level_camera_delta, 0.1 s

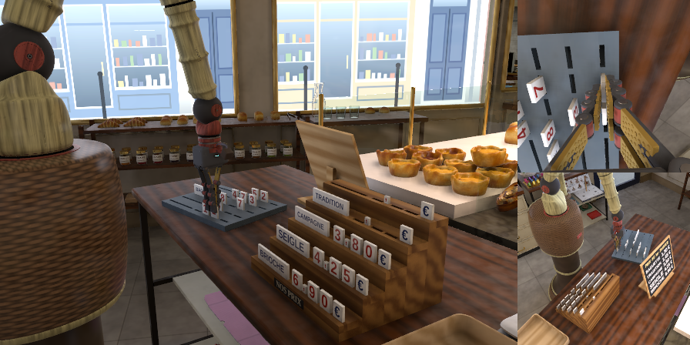R -142 417 1237, 1 100 1, -73 1 -68, 5. Base. Camera 473, -1 25 97, 100 2 0

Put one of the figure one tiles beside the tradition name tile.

R501471500500500500495 B500500500
